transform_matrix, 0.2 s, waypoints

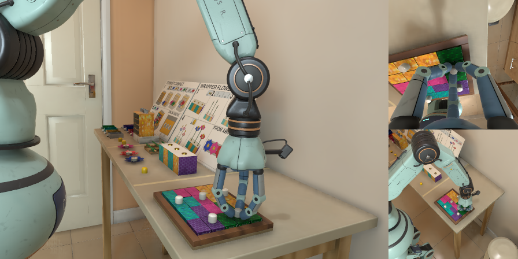R 383 -189 36, 0 0 -100, -68 -73 0, 10, tips 0 -12 146, 11 6 146, -13 7 146. Base. Camera 82 -620 285, 41 89 -18, 91 -41 4
matrix: 0.732 -0.681 0.004 0.383 -0.681 -0.732 -0.002 -0.189 0.004 -0.002 -1.000 0.036; gripper: 0.010; thumb: 0.000 -0.012 0.146; index: 0.011 0.006 0.146; middle: -0.013 0.007 0.146
base: 0.000 0.000 0.000

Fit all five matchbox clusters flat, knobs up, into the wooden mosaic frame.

matrix: 0.732 -0.681 0.004 0.383 -0.681 -0.732 -0.001 -0.189 0.004 -0.002 -1.000 0.036; gripper: 0.014; thumb: 0.000 -0.015 0.146; index: 0.014 0.008 0.146; middle: -0.015 0.008 0.146
